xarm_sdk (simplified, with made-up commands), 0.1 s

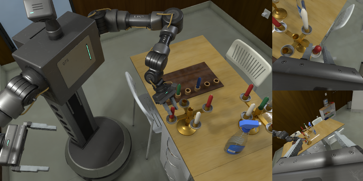R 391 -398 579, 80 52 -30, 49 -86 -16, 110. L 579 113 237, 61 -19 -77, -30 -95 -1, 34. Camera 792 -488 1195, -36 51 -78, 86 51 -6
right.set_servo_cartesian([391.2, -398.4, 578.7, -151.8, -70.1, 3.0])
right.set_gripper_position(850)
left.set_servo_cartesian([578.6, 113.0, 237.0, -179.4, -39.8, -17.8])
left.set_gripper_position(266)

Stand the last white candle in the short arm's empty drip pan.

right.set_servo_cartesian([391.0, -398.4, 578.8, -151.8, -70.1, 3.0])
left.set_servo_cartesian([575.1, 119.1, 274.7, -179.4, -39.9, -17.8])
